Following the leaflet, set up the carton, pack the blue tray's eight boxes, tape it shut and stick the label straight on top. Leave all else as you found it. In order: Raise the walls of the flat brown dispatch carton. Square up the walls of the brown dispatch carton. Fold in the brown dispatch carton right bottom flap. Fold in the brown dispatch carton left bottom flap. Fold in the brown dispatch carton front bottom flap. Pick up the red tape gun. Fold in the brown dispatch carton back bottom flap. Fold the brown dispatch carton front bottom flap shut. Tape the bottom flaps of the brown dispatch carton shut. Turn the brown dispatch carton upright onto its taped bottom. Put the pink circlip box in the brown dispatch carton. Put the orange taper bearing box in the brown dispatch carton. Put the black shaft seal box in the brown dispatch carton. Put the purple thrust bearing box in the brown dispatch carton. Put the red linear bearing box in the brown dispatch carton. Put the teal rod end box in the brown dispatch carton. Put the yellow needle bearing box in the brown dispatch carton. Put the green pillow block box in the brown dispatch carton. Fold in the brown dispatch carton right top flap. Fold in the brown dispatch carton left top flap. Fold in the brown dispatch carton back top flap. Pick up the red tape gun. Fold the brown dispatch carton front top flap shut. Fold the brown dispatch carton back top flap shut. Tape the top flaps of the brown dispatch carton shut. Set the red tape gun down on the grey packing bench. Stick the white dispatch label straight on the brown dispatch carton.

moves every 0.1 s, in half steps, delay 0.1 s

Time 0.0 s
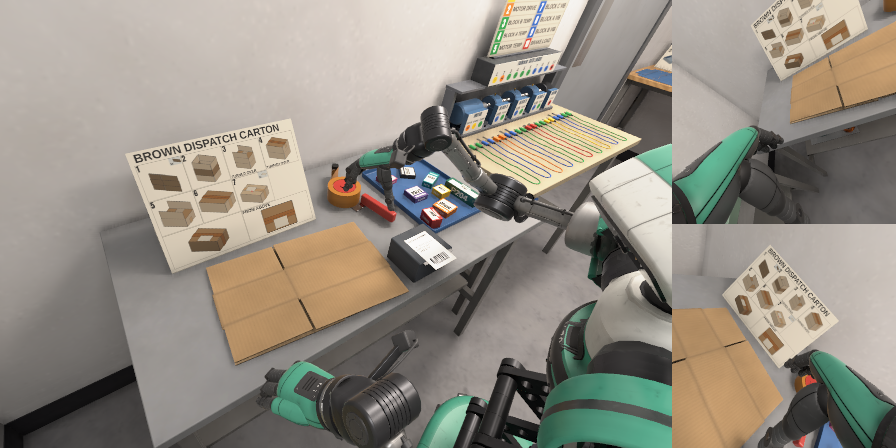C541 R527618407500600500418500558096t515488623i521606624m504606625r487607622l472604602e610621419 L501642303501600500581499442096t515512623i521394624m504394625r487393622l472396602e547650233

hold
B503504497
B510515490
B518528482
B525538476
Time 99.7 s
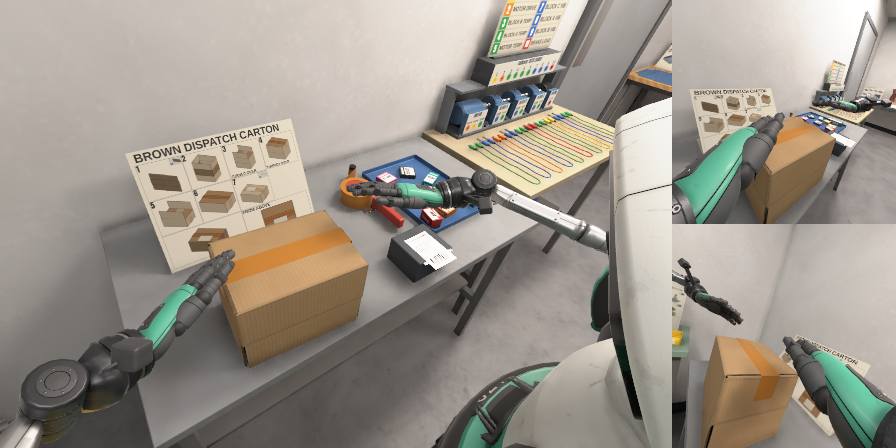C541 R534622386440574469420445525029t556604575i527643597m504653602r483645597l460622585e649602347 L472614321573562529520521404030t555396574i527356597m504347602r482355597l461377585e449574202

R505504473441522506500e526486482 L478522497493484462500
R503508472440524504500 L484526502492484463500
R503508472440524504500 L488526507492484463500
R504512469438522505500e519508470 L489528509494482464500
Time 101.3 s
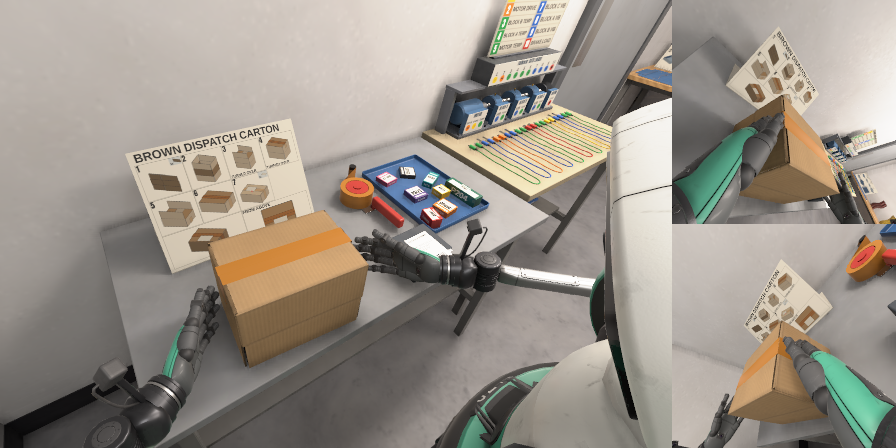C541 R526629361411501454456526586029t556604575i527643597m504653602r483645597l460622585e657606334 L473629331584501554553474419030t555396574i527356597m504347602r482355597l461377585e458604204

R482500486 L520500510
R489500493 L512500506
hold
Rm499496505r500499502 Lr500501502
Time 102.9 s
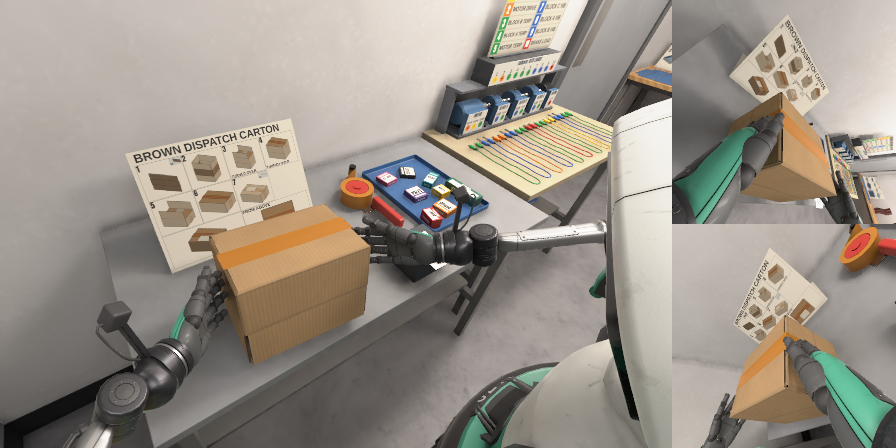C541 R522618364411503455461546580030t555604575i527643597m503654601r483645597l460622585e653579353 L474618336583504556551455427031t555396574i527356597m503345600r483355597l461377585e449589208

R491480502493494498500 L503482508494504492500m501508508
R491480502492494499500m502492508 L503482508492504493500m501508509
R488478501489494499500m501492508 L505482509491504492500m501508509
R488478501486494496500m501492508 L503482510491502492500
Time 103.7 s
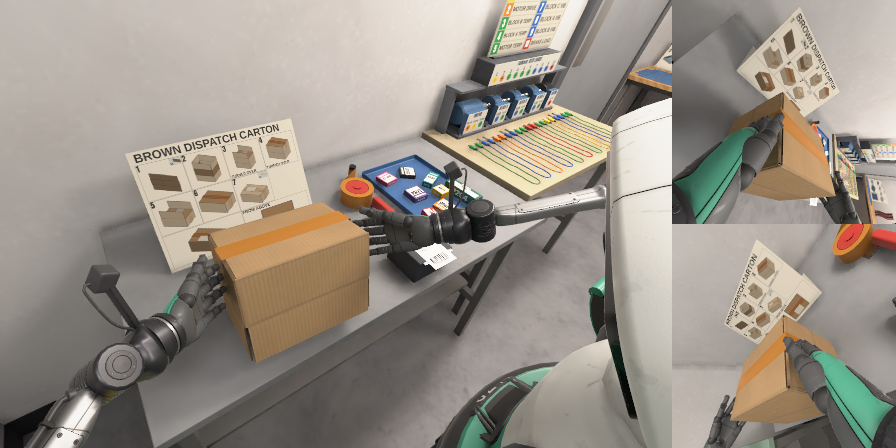C541 R520612367411504454465559572030t555604575i527643597m504655600r483645597l460622585e648565359 L472612338582505557548441435030t555396574i527356597m504346602r483355598l461377585e446584211

R485468517477494490500m501490510e476462511 L499474524479504483500
R483468524472494487500e477474510 L494472528474502480500m501509509
R481474528468494482500e474482513 L494474531470502478500
R478480530465494482500e468490518 L493480533469502476500
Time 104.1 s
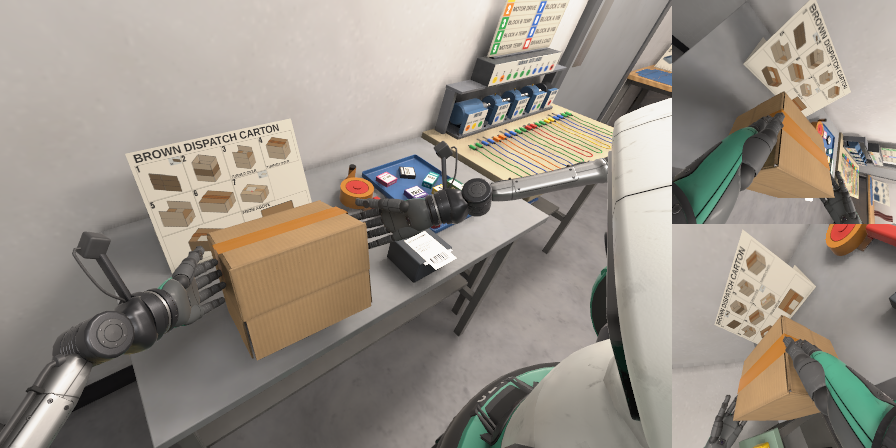C541 R518607372412505453470572563030t555604575i527643597m505654601r483645597l460622585e644555361 L470607342582505557543428445031t555396574i527356597m505346601r483355598l461377585e445585216

R475484530465494482500e463500521 L490484536469502476500
R475490530465494482500m501491510e460510524 L488492537470502475500
R476498531466494483500 L488500537470500475500m500508508
R475506533466496483500 L488506537470500475500
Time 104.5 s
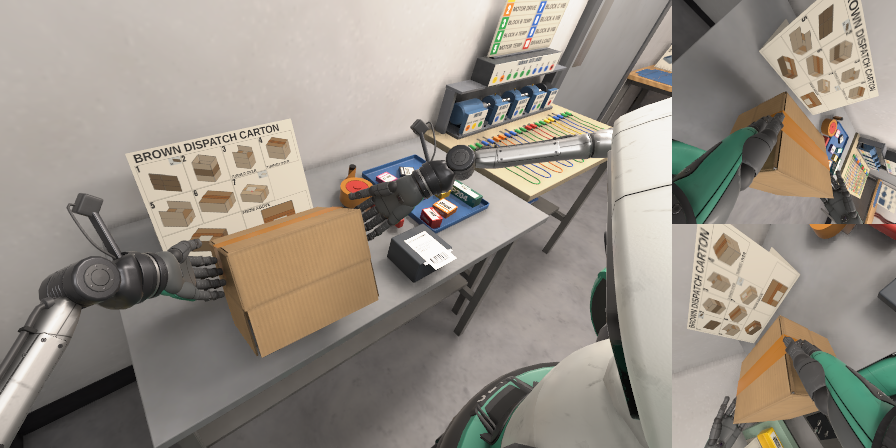C541 R514605380414507450484590541030t555604575i527643597m505654602r483645597l460622585e634553365 L466605350582507556530410467030t555396574i527356597m505347602r483355598l461377585e442588231

R472512532465496484500m500491509e443518527 L487512538470500475500
R472518532465496484500m500492508 L487520538470502475500m499508508
R473526534466496483500e434536526 L487528538470500475500e507508545
R470532533466496483500m499493507e429544523 L488532537472500474500e510504574
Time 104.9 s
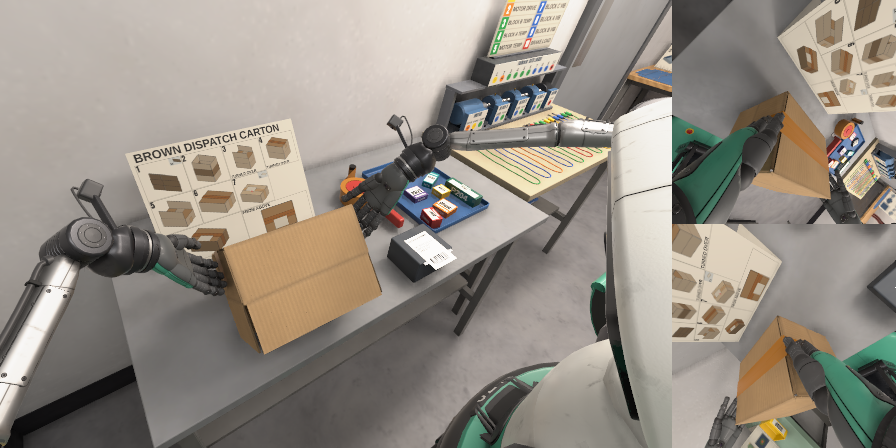C541 R510608387415507447495598521029t555604575i527643597m506652603r483645597l460622585e625554369 L462608356582508556518402487030t555396574i527356597m505347602r483355598l461377585e442589242

R470540533464496483500e422554521 L487540538470500475500
R470542533465498484500m499493507e420558515 L485542540472500474500
R471556531466498483500e406570510 L486556537469498474500
R473554527469498486500e413574500 L489554534474498477500
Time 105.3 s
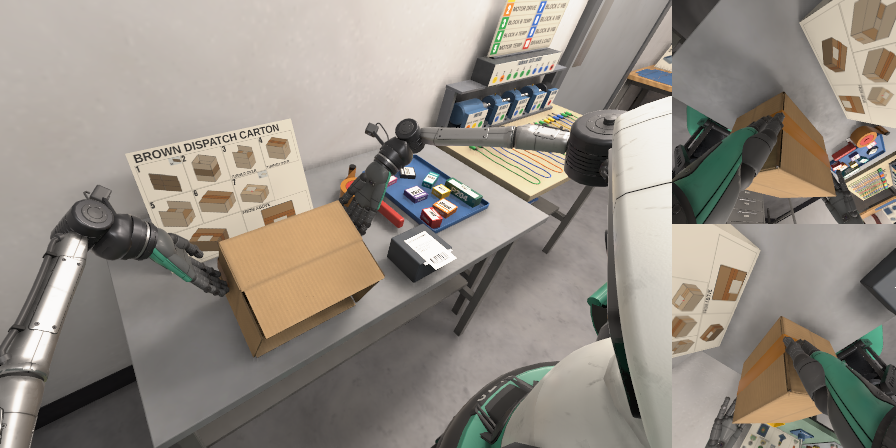C541 R505616395417508444510599499029t555604575i527643597m505653603r483645597l460622585e609563373 L458616364583508555503401510030t555396574i527356597m504347602r483355598l461377585e445589258

R478542517475500491500e429562494 L494542525484498482500
R494530512485500497500m499493507e458546492 L492530509490498487500
R517510515491500502500e489530496 L477510487m500507507
R543500522499502506500e527522502 L462500468506500498500
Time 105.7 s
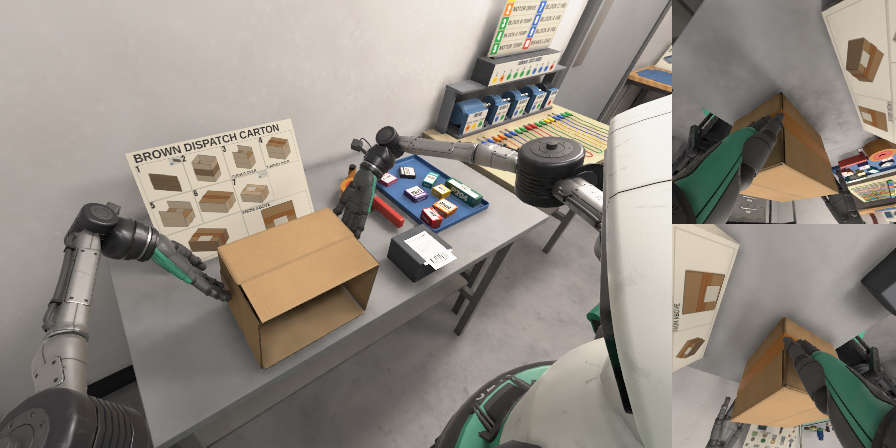C541 R502626400419507442520597484029t555604575i527643597m504652603r483645597l460622585e595575373 L455626368583507555492404525029t555396574i527356597m504348603r483355598l461377585e451589272

R564496526509502511500m500498502e564518503 L450494450514500504500m500501502
R560494521511500511500m501505495e566512499 L457492452515500509500m500495495
R534496511508500507500m501506493 L477496470m500494494
Rm500505494 L494498492503500500500m500495494
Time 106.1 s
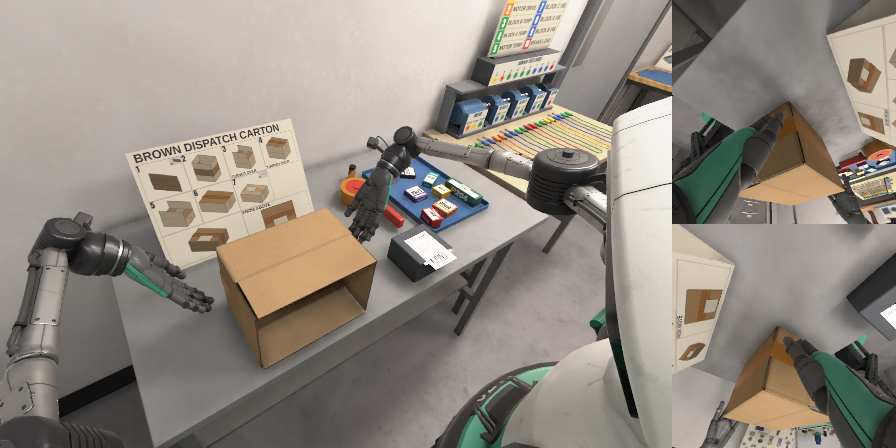C541 R513625405418505443515598487027t555604575i527643597m504648608r483645597l460622585e604578373 L446625360583506555495402519028t555396574i527356597m504352608r483355598l461377585e448589264

L498500501
Lm500499499
Rm500501500
R502498499
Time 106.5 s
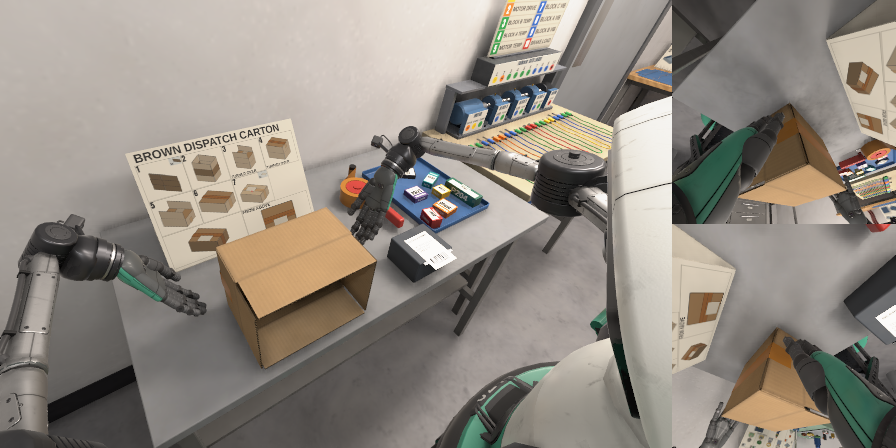C541 R514625406418505443514598488029t555604575i527643597m504653602r483645597l460622585e605578373 L445625359583505556495402518030t555396574i527356597m504347602r483355598l461377585e447590263

R503498498
hold
hold
hold
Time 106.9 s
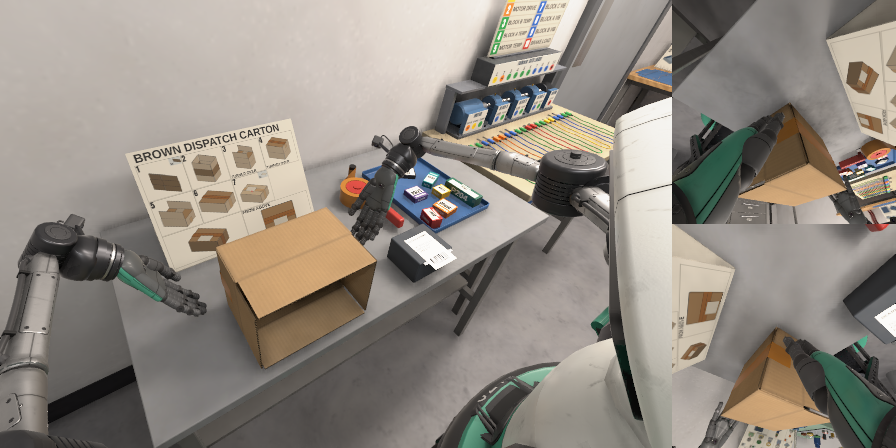C541 R514625405418505443514598488030t555604575i527643597m504654602r483645597l460622585e606578373 L445625359583505556495402518030t555396574i527356597m504347602r483355598l461377585e448590263

R508508484523502513500 L512510486520498515500
R517518466544502524500 L523518471539496533500
R525520455555504531500 L532522460549496543500
R526518452559504533500 L533520458552496543500
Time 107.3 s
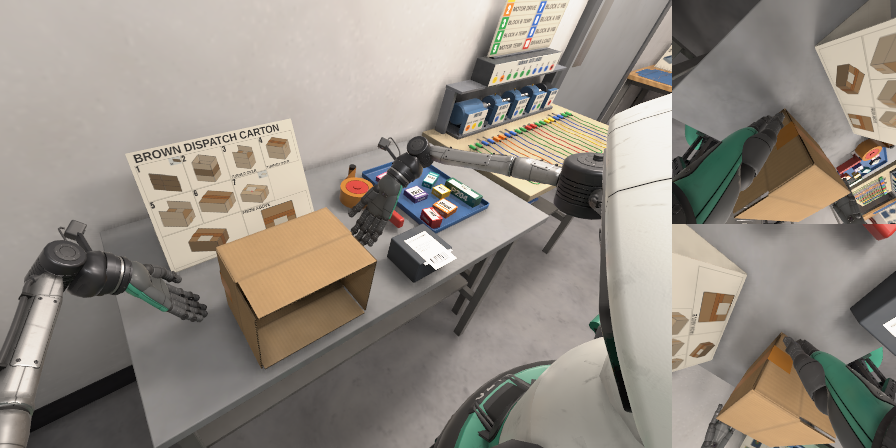C541 R516628402417507445504600508030t556604575i527643597m504654602r483645597l460622585e616579372 L448628356581508558509400500030t555396574i527356597m504347602r483355598l461377585e445593252

R526524452560504534500 L535524460552496543500
R524524453560504534500 L534526463553494545500
R524524456560506534500 L534526463553496545500
R523524454559504533500 L533524461552496543500e514492420
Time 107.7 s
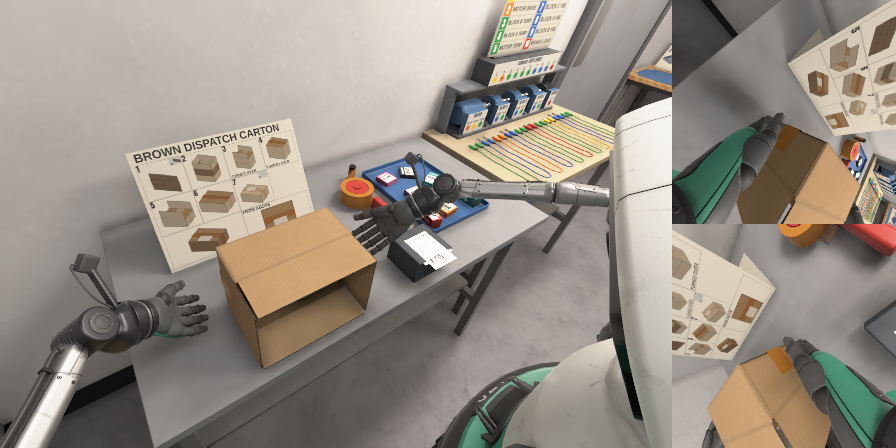C541 R520633392413509451481585549030t556604575i527643597m504654602r483645597l460622585e637580365 L455633348576510564540415465030t555396574i527356597m504347602r483355598l461377585e445595228

R520520461548504526500 L528520468543496535500
R516514472535504518500 L520514477531496524500
R510512480525502516500 L515512483524498517500
R508512481524500514500 L514512486521498517500
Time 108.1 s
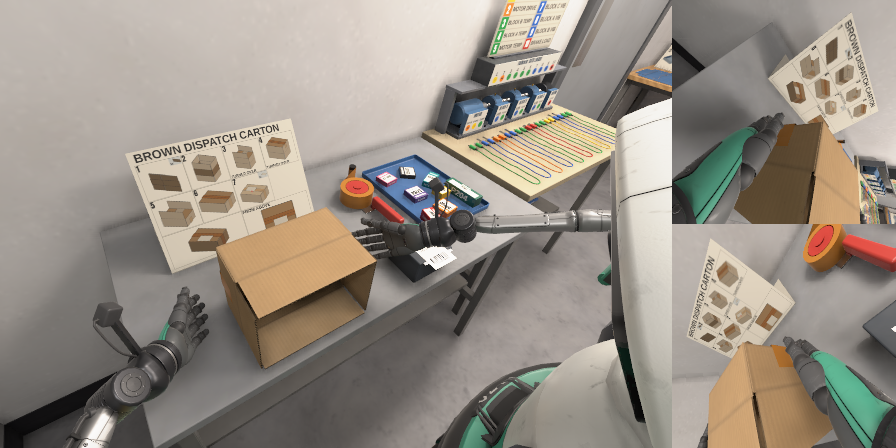C541 R524636385410509457470561574030t556604575i527643597m504654602r483645597l460622585e646585358 L461637342573509568558440446030t555396574i527356597m504347602r483355598l461377585e448595216

R507512479524500514500 L516512485521498517500
R508510478524502514500 L516510485522498518500
R507512477525502516500 L515512483522498518500
R508512478527502515500 L515512483525498519500e562570472
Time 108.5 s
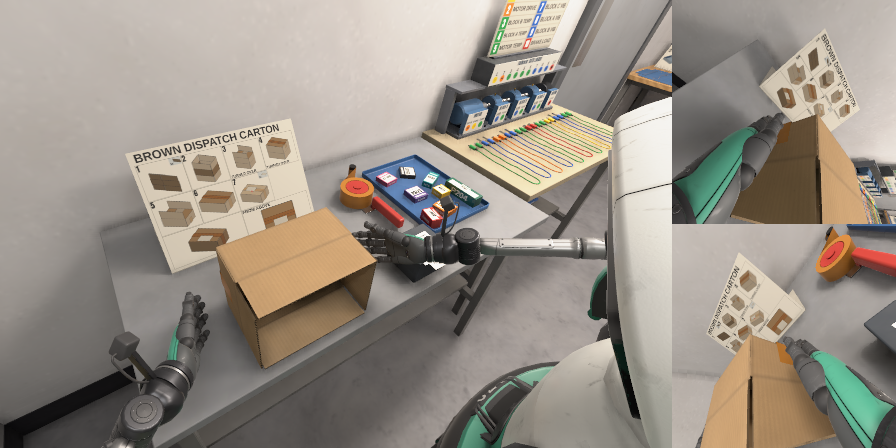C541 R526639381409507459466543583030t556604575i527643597m504654602r483645597l460622585e650595350 L464639339571508570566457438030t555396574i527356597m504347602r483355598l461377585e453601210

R511514481527502515500e507576428 L514514482525498519500e574578475
R496510475520502512500 L525510496518498516500e563562489
R464506464 L547506521e523532513
R449500464502500503500 L554500536e491506525
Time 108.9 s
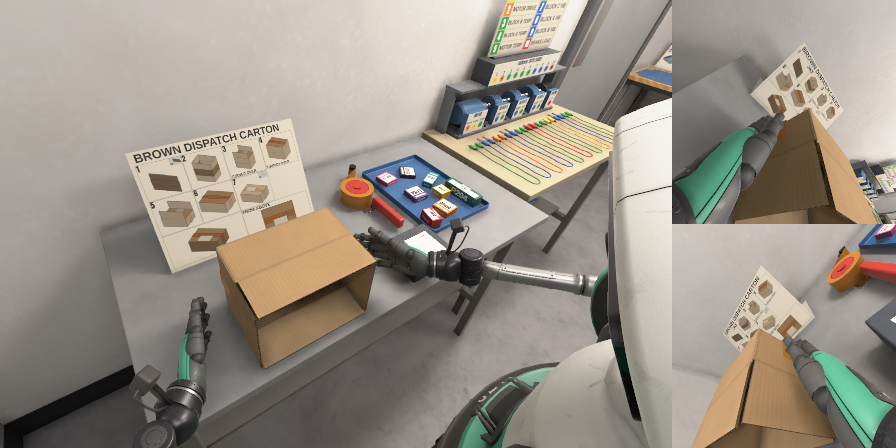C541 R526641376408506461464526590030t556604575i527643597m504654602r483645597l460622585e652610337 L468641337569506572571475434030t555396574i527356597m504347602r483355598l461377585e466615206

R458500472 L539500530e483498524
R472500481 L525498519e485494517
R479500483 L523498513e486494514
R486498488m500501499 L519498511e487496513
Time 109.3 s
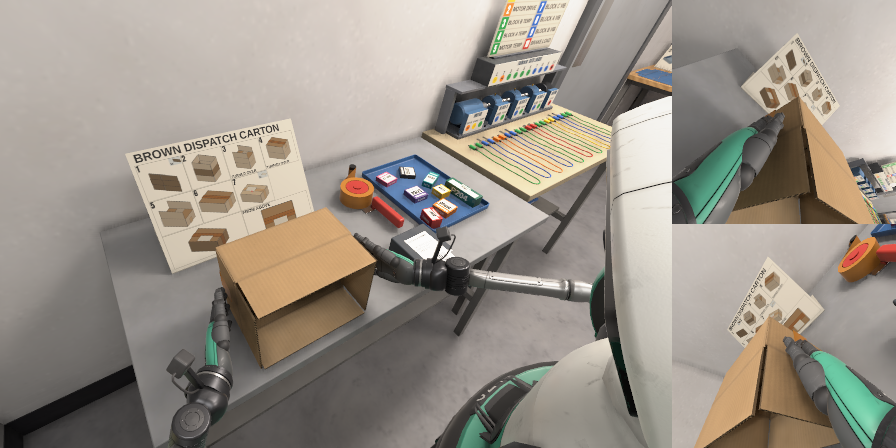C541 R518641371408505461464525590030t556604575i527643597m504654602r483645597l460622585e647613338 L476641343569506572571475434030t555396574i527356597m504346602r483355598l461377585e464616210

R494500492500500500500m500500499 Lm500501501e493498508
R496500495m500499501r499500501 L505500503502502499500m500502502e498500504
Ri500499502m500498502r499499502 Lm500502503e501502502
Rm500497503 Lm500503504
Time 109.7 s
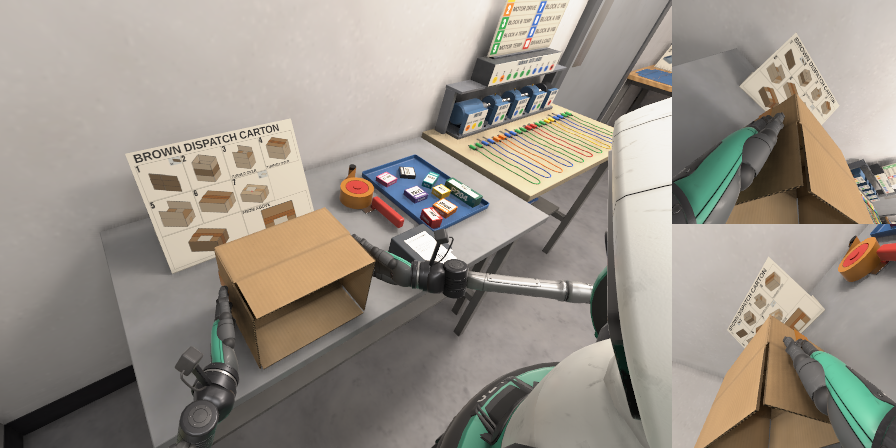C541 R517641370407506462465525590031t556604575i527644595m504656599r482646596l460622585e647613339 L477641344568506573572475435032t555396574i527356596m504344599r483354597l461377585e462614212

Ri500498502m500497503
Rm500497503 Li499501501m500505505r499502502
R496498495m500498501
Rm500497502 Lm500505505
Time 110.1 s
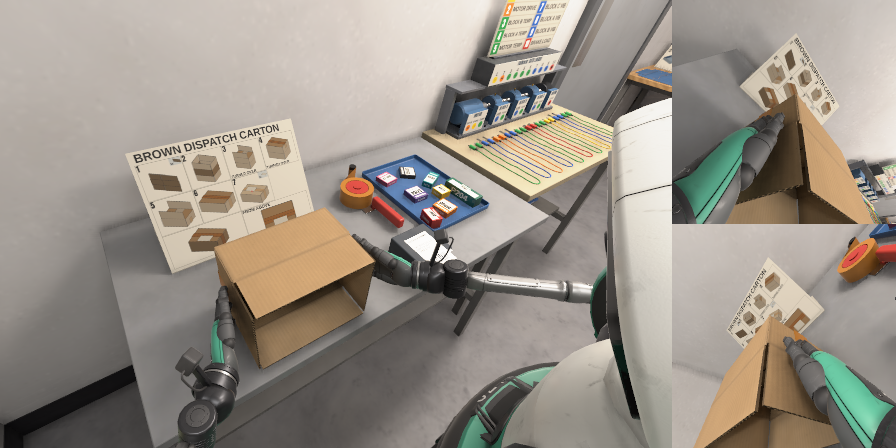C541 R517641371407506463465525590030t555604575i527643597m504654601r482645598l460622585e647613339 L477641344568506573572475435031t555396574i527356596m504345599r483355597l461377585e462615212

Rm500498501 Li499502501
Rm500497502
Rm500499499e497510492 Li499501502
Rm500498500 Li500502502m500505505
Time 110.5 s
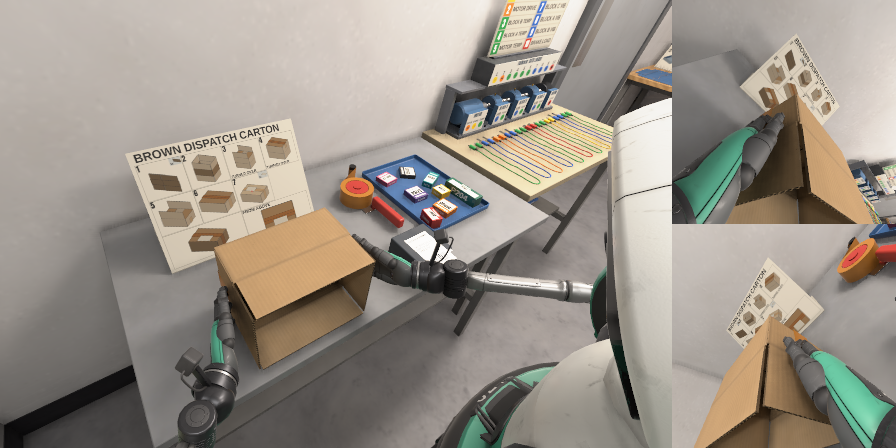C541 R517641371407506463466525590030t555604575i527643597m504654601r482645598l460622585e647613339 L477641344568506573572475435031t555396574i526357596m504345600r482355597l461377585e462614212

Rm501500497r500500499e494516487 Lm500505506r499502502
Rm501500497e494522479 Li500501501m500505506
Ri500499502m501499499r501499501e492532468 Lm500504505
R495498497m500499501e486544453 Lm500505506
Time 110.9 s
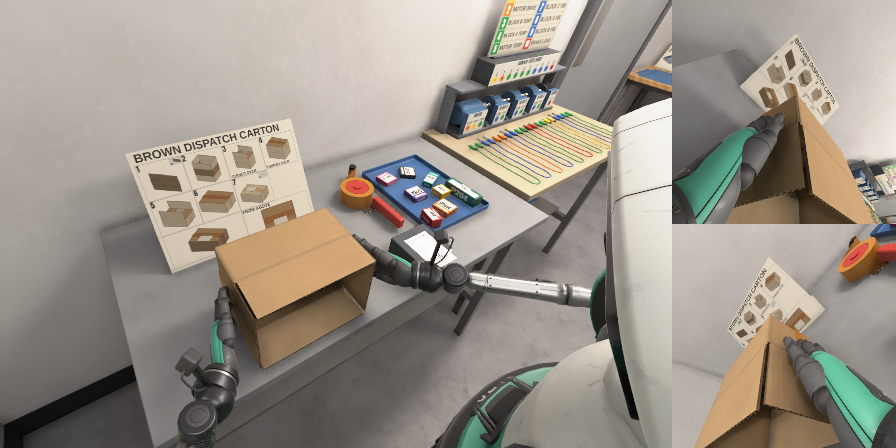C541 R517641370407506462465525590031t555604575i527644595m505656597r482646596l460622585e647615337 L477641344568506573572475435030t555396574i527357597m504346601r482356598l461377585e462614212

R495496497m500498503r501499502e480552442 L507496502i500501501r500501502
R496486498492496496500i500497504r500498503e487530464 L509482505495506494500
R497472500487496493500m500498504e496506495 L511468511489506489500m500506507r500501501
R497464502484496490500m500497505e499496508 L510462513486506488500r500501500
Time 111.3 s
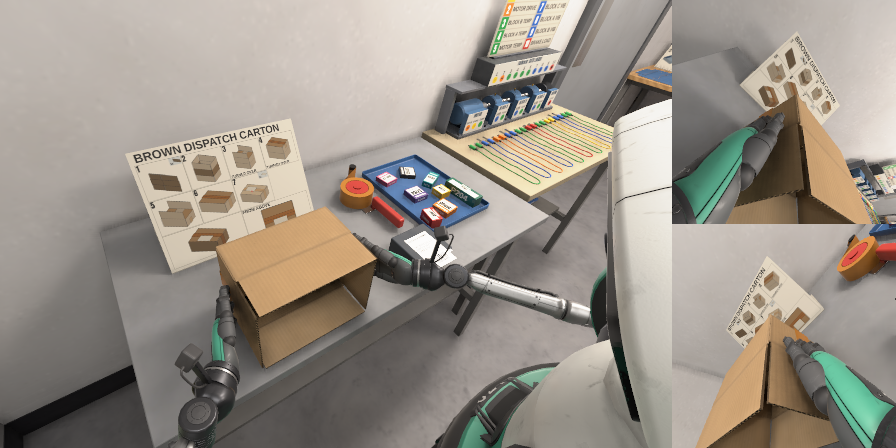C541 R517639371408506462465528589032t555604575i527646594m505656597r482647595l460622585e644622328 L478639344568506573571472436030t555396574i526357597m504345600r482355598l461377585e459612212

R495464504483496488500i500495506r501496504e495498509 L510464513483504488500r500501501
R495466504481496489500i500494506m500496505r501496504e493498513 L510466513484506487500i500501502m501506507
R495470504483496491500m500496505 L509468511486506488500m501507508
R495474504483496491500i500496503m500496505 L513472513486508488500i500501502m501508508
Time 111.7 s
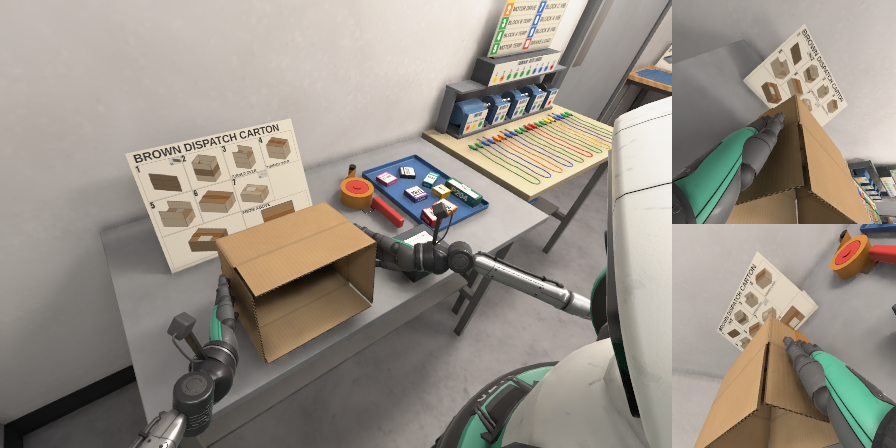C541 R517633373408509462469542585030t555604575i527644597m504655599r482645597l460622585e644622329 L477633346568509573569458441031t555396574i526356597m504345600r482354597l461377585e446592220

R495474504484496490500i500497503r501498503 L511472514486506488500i501501501r501502502
R495478504484496490500m500498503 L514474514484508487500i500502502m501508509
R495478504484494492500i500496504m500497504 L510476513484506487500i500501501m501508509r501502502
R494478505482494494500i500496504 L508478514486506488500
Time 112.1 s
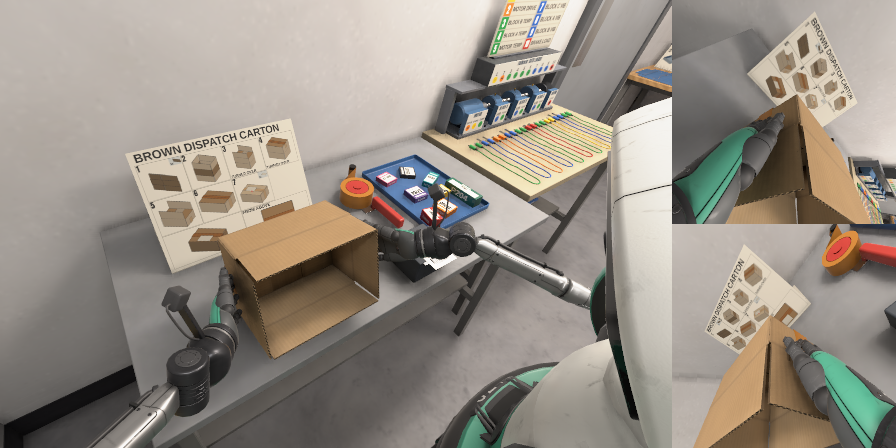C541 R517629375409513462474553581031t555604575i526644596m504656599r482646597l460622585e643621333 L478629348569512571565447446030t555396574i527358599m504346601r482355598l461377585e441579226

R494478505481494492500i500496505m500495506r500498503 L510478515484506487500i500500499
R493476511477496487500i501496505m500495506 L509474521479508483500i501499498
R492474516472496484500m500494507r500498502 L505472526474508480500r500501501
R492476522468496482500i501496505r501497503 L505474529471506477500i500499498
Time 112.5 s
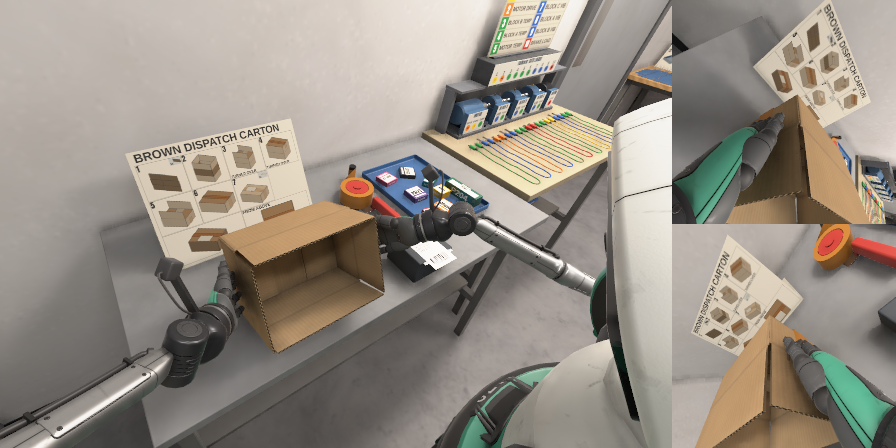C541 R517624378410516460479566572031t555604575i527644596m504655600r482646597l460622585e640619339 L477625351570515570560434454030t555396574i527358599m505346601r483356598l461377585e440560236

R493480523465496482500m500494507r501498502 L506478531470506475500i500499497
R491484525465496482500m500494507r501498502 L505484532470506475500i500499497
R490490523465496482500i500497503r500497502 L503488533469504476500i500499496
R489494524466496483500i500498502m500494507 L503492533469504476500
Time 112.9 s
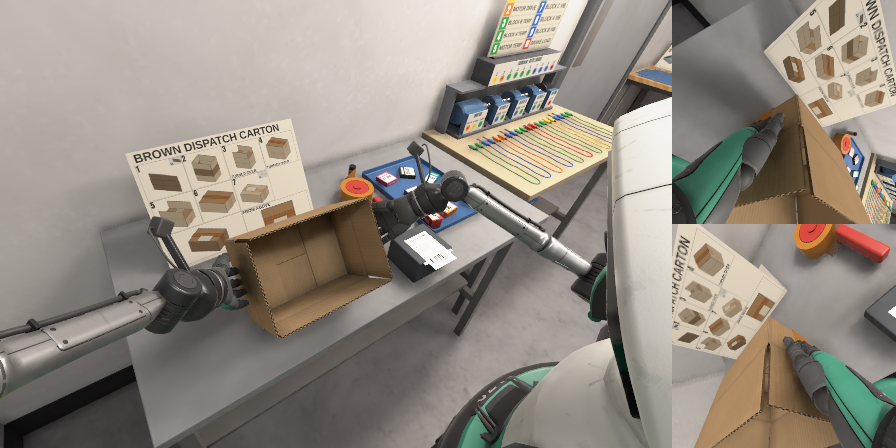C541 R517621384412519456491583555030t556604575i527643598m505654601r483644598l460622585e633615348 L476622357573519566548417471030t555396574i527357598m505346601r483356598l461377585e444544248

R490500526468496482500i500498502 L504496535470504475500i500501498
R488506527467496480500m500495505r500497503 L504504535470504475500i500500501m500508508r499501501
R488510527465498482500m500494506 L502510534470502475500i500499501
R488516527465498482500 L500516536472502474500m500509508
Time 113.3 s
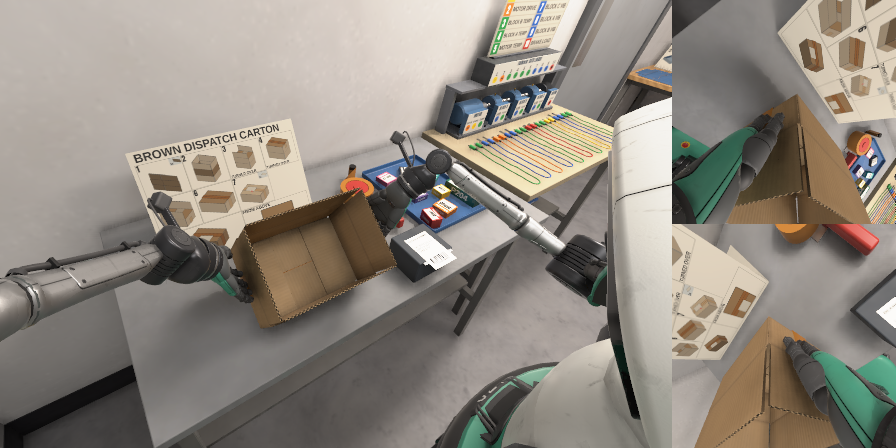C541 R515622390416522450504594535029t556604575i527643598m505654602r483643599l460622585e623612356 L475622363576523560534407492030t555396574i527357596m504346601r482356598l461377585e448541259

R488522527466498483500 L501522537472502474500r500501502
R487526528466500483500i500499501m499495505e443476527 L501526537472500474500
R488532530465500482500e440472524 L501530537472500474500m500510509r500500501
R489538529465500482500i500499500r500498502 L503536536471500472500
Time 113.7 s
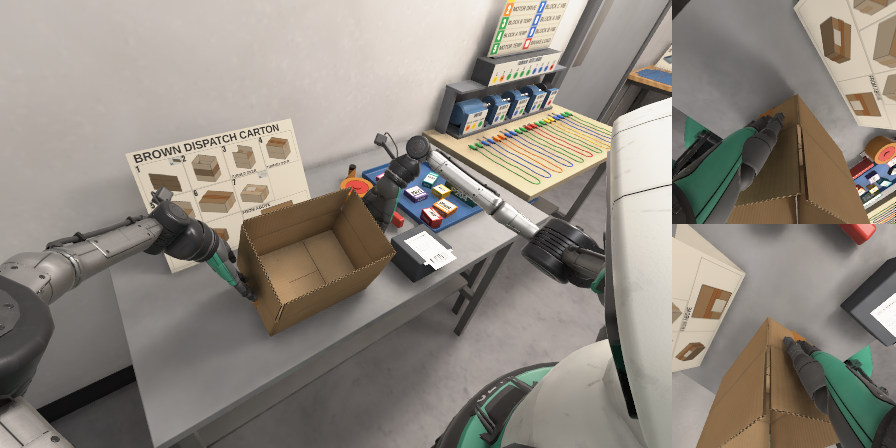C541 R514628396420523445519597513029t555604575i527642598m504653602r482643599l460622585e612608361 L474628370580524555520403514030t555396574i527356596m504346601r482355598l461377585e450549270

R490542526468500482500i501500500 L503540533473500473500r500502502
R489538519474500487500r501499502 L505538526480500478500m500509509r501503504e523582545
R494528512481500492500i500499501 L504530518488500484500e518568526
R512516516i500499501m500495506 L488516497496498488500m500509509r500501501e501544502
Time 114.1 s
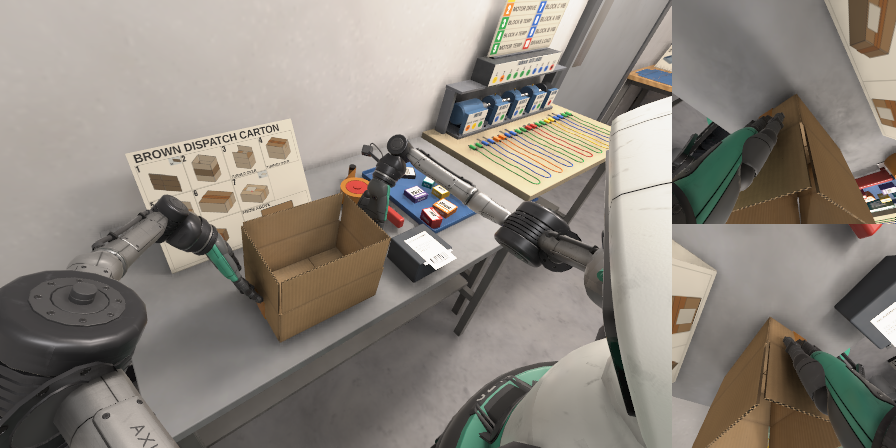C541 R513636402423522440531595494029t555604575i527643597m504653602r483643599l460622585e598602365 L473636375583523550507406532029t555396574i527356596m504348602r483356599l461377585e454564282

R536506523497502502500i500501500m501495505r500501500 L473504478502498493500m500508509r500502502e483524478
R558500528506502508500i500502499m501497503r500502498 L457496458510498500500m500507507r500497496e460510443
R568496528513502510500m501503497r499502498 L452494449515500506500m500497498r500497496e454504422
R548494516512500509500i500501499m500505495 L468492462513500507500m500493493e467500445
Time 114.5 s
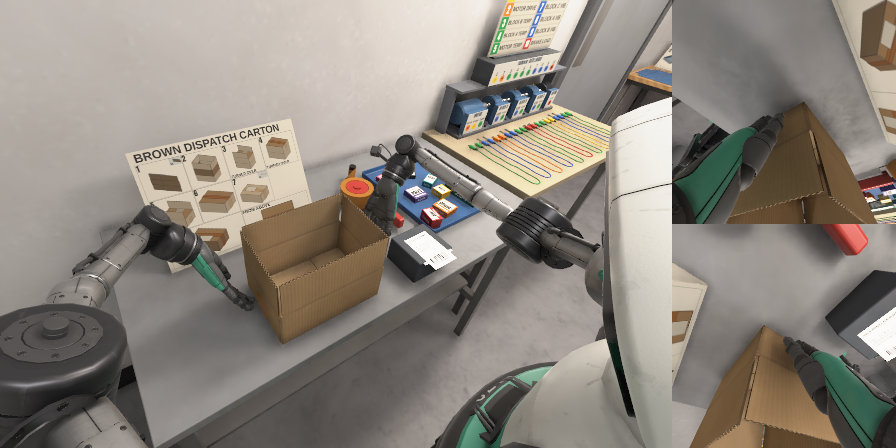C541 R521637407422521441529595495027t555604575i527644597m504648607r483643600l460622585e598601366 L466637370583521552505405530025t555396574i527356596m505356611r483356599l461377585e452570278

Ri500501498r500499500 Lm500492493e487500477
Rm500502498r500500499 Lm500494495
Rm500501499r500499500 Lm500497497
Ri500501498r500504495
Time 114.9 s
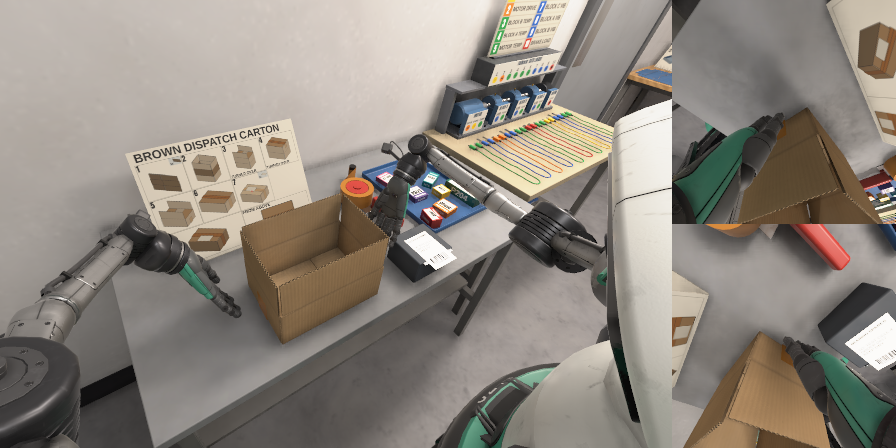C541 R525637408422521441527596498029t555604575i527642598m504653602r483640603l460622585e604602366 L463636366583521552508404526030t555396574i527356596m505347602r483355597l461377585e447570271

Lm500498498
Lm500497497
hold
Lm500498497
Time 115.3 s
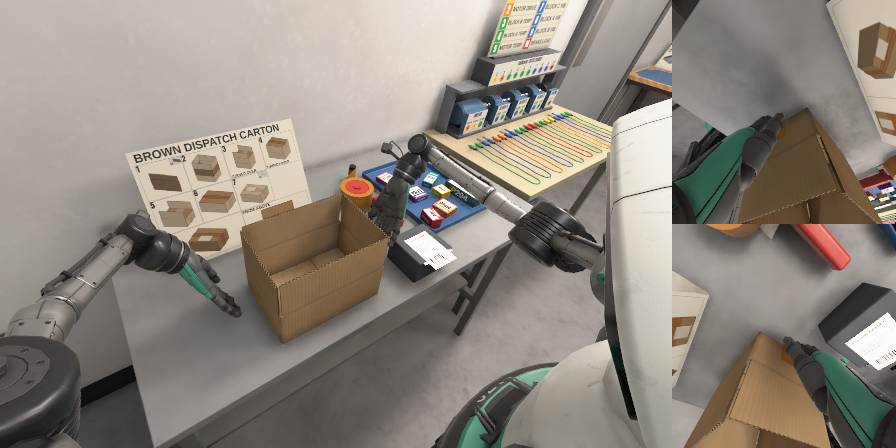C541 R525636408422521441527596498028t555604575i527641600m504653602r483641602l460622585e604602366 L463636366583521552508404526030t555396574i527356596m505346602r483355597l461377585e447570271

Lm500499499
Lm500501501
L499498498
Lm500501500e499506498
L500498500m500500499e497524492
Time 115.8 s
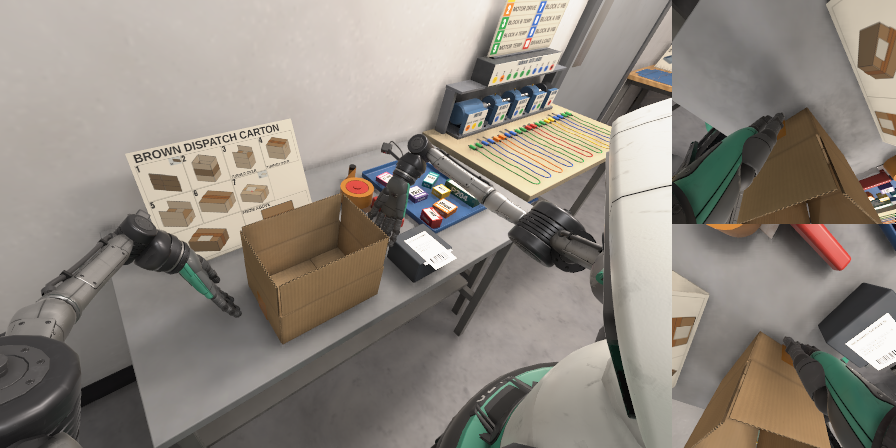C541 R525636408422521441527596498028t555604575i527641600m504653602r483642602l460622585e604602366 L463636366583521552508404526030t555396574i527356596m505346602r483355597l461377585e447570271

Lm500500499e496538485
Le497544487
Lm500500501e500542487
L499500498e503542490
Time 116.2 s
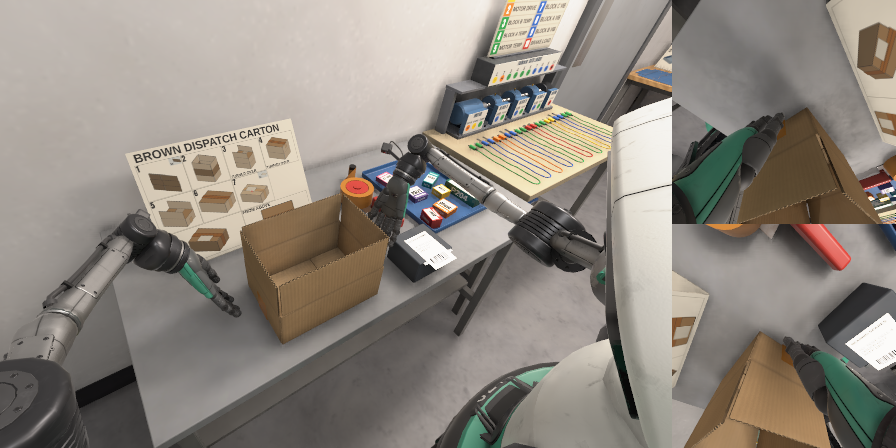C541 R525636408422521441527596498028t555604575i527641600m504653602r483642602l460622585e604602366 L464636367583521552508404526030t555396574i527356596m505347601r483355597l461377585e447576269

Le504544492
Le507544492
Le509544495
Le512542499
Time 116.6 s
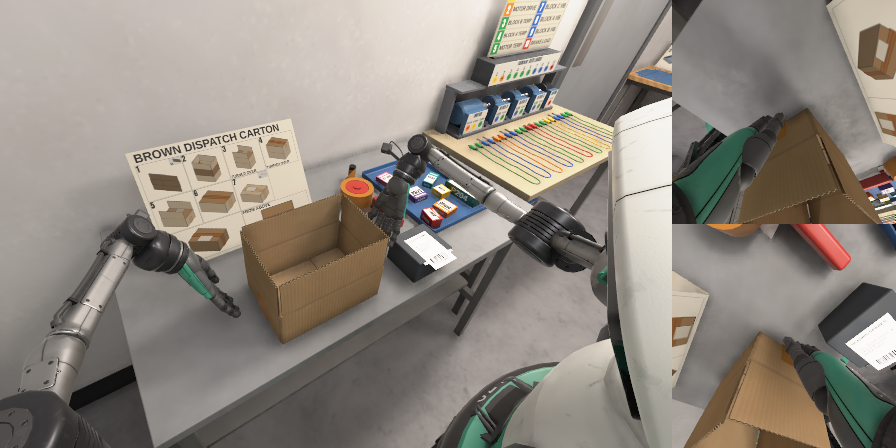C541 R525637408422521441527596498028t555604575i527641600m504653602r483642602l460622585e604602366 L463636366583521552508404526030t555396574i527356596m505347602r483355597l461377585e448585267

Le514544499
Le517544502
L503500500499498498500e521542504
Le522542505
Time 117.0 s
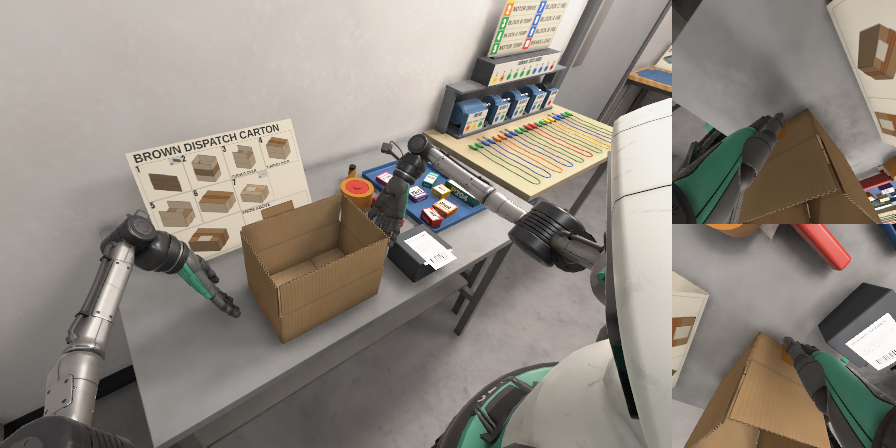C541 R525636408422521441527596498028t555604575i527641600m504653602r483642602l460622585e604602366 L463636366583521552508404526030t555396574i527356596m505347602r483355597l461377585e450594266

Le525540509
L500502500e526540510
Le526532510
hold
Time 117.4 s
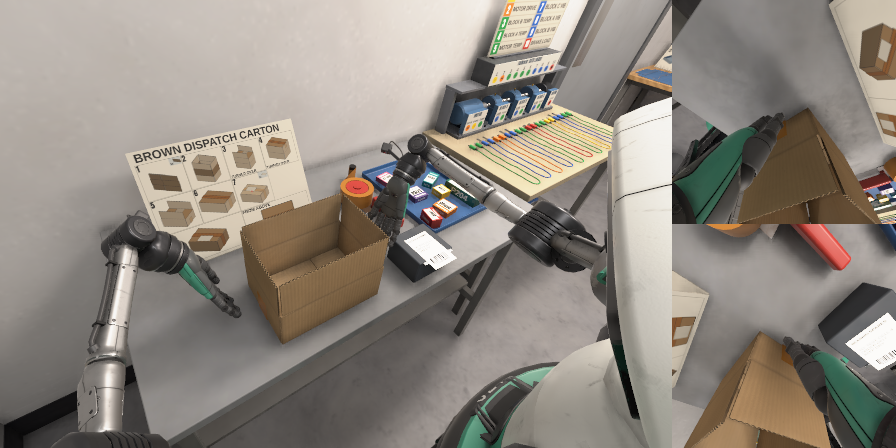C541 R525636408422521441527596498028t555604575i527641600m504653602r483642602l460622585e604602366 L463636367582521552508404526030t555396574i527356596m505347602r483355597l461377585e455602268

hold
hold
R498458517517482499500 L471496467508522514500
R494418535536464500500 L442492436515544526500
